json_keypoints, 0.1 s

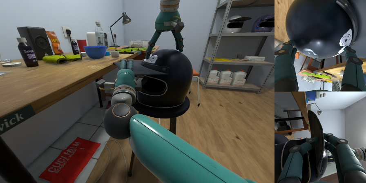R 574 -31 16, 96 -12 25, -25 1 97, 0, tips 0 -11 144, 12 6 145, -12 4 145. L 642 -192 61, 39 -14 -91, -9 98 -19, 126, tips 0 76 145, 12 -75 147, -12 -74 147. Camera 177 -12 107, 89 -12 -44, -13 -99 0
{"right": {"points": [458.6, -16.6, -14.3, 576.4, -31.2, 6.4, 571.3, -31.0, 25.7], "thumb": [0.0, -10.7, 144.0], "index": [11.5, 5.5, 145.5], "middle": [-11.5, 3.8, 145.4]}, "left": {"points": [595.1, -174.7, 169.8, 635.0, -120.2, 46.6, 648.7, -263.0, 74.5], "thumb": [0.0, 75.5, 145.2], "index": [11.5, -74.6, 146.6], "middle": [-11.5, -74.2, 146.9]}}

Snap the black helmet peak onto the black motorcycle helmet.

{"right": {"points": [459.9, -18.5, -14.8, 577.6, -33.3, 5.9, 572.5, -33.2, 25.3], "thumb": [0.0, 17.3, 128.0], "index": [11.5, -18.4, 131.0], "middle": [-11.5, -18.7, 132.0]}, "left": {"points": [595.7, -175.2, 167.1, 635.4, -120.2, 44.2, 649.1, -263.0, 71.4], "thumb": [0.0, 74.0, 145.8], "index": [11.5, -71.9, 148.2], "middle": [-11.5, -74.1, 147.0]}}
